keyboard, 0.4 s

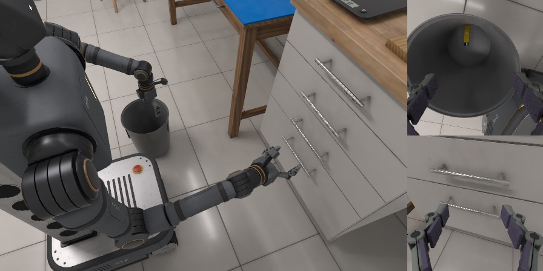R 277 738 435, 77 31 55, 58 0 -81, 80. L -250 915 821, 0 100 0, 59 0 -80, 106. Camera 1235, 0 81 58, 100 0 0

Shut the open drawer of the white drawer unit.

R> a8 r1 s3 z26
